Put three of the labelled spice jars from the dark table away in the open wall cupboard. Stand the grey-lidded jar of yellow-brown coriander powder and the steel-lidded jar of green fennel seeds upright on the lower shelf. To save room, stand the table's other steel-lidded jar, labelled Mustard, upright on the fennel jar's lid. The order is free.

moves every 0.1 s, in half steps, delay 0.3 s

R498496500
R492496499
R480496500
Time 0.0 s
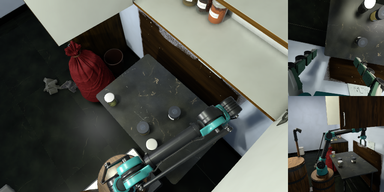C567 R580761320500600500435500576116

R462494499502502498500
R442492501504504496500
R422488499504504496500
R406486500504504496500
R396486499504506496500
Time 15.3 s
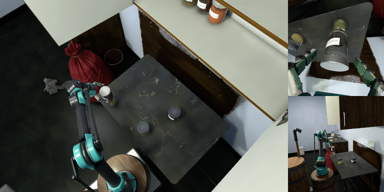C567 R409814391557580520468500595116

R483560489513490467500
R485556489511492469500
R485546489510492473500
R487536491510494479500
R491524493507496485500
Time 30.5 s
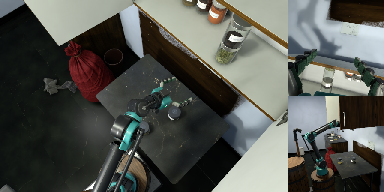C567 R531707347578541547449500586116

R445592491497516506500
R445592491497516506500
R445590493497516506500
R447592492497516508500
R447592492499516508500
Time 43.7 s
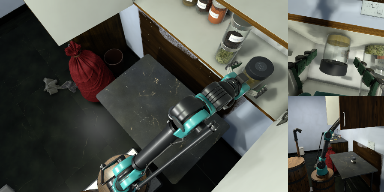C567 R593668342574543552443500582115

R442494461
R460496473
R475496484
R487496493
hold
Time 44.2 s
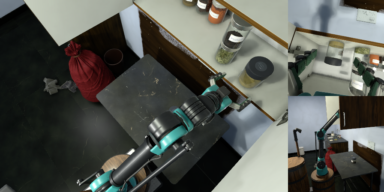C567 R576667330574543551443500582115

hold
hold
hold
R496496498
hold
hold
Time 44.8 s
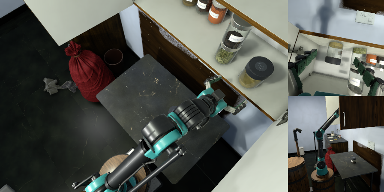C567 R573667328574544551443500582115

hold
hold
hold
hold
hold
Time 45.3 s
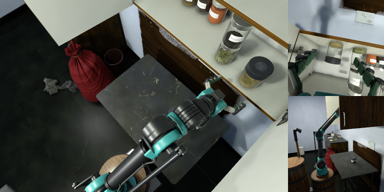C567 R572666328574544551443500582115

hold
hold
hold
hold
hold
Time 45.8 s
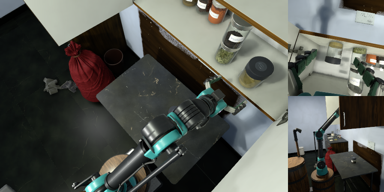C567 R572666328574544551443500582115

done
